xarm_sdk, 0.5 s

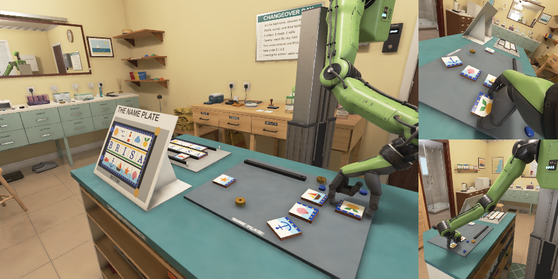R 330 -512 26, 6 -24 -97, -97 -26 0, 42, tips 15 8 124, 15 86 125, 6 44 74, -10 40 66. Base. Camera 538 -1052 367, -80 50 -32, 54 84 -3
arm.set_servo_cartesian([329.6, -511.8, 25.9, 179.9, -14.5, -75.1])
arm.set_gripper_position(371)
arm.move_thumb(15.1, 7.8, 124.3)
arm.move_index(15.0, 85.7, 125.3)
arm.move_middle(6.4, 43.7, 74.4)
arm.move_ring(-9.5, 40.4, 66.0)
base.move(0.0, 0.0, 0.0)

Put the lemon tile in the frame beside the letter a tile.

arm.set_servo_cartesian([330.2, -511.2, 21.6, 180.2, -14.1, -74.9])
arm.set_gripper_position(368)
arm.move_index(14.8, 85.0, 125.4)
arm.move_middle(6.4, 43.7, 74.5)
arm.move_ring(-9.6, 40.5, 65.4)
